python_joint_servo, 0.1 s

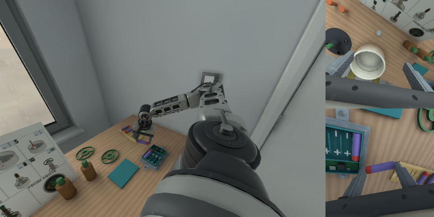R joints 94 91 -115 109 -106 60 -83, 367 -462 873, 21 -6 -98, 94 28 18, 64. L joints 106 10 -98 72 -74 90 -111, 494 15 1061, 0 0 -100, 15 -99 0, 110. Torso joints 433. Base. Camera 77 -83 1333, 36 -80 -48, -91 -40 0
right.servo_j([1.638, 1.589, -2.011, 1.905, -1.846, 1.049, -1.451])
right.gripper.move(0.064)
left.servo_j([1.843, 0.181, -1.707, 1.256, -1.287, 1.573, -1.932])
left.gripper.move(0.110)
torso.move(0.433)
base.move(0.000, 0.000, 0.000)

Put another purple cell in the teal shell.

right.servo_j([1.620, 1.605, -1.990, 1.948, -1.830, 1.106, -1.715])
right.gripper.move(0.052)
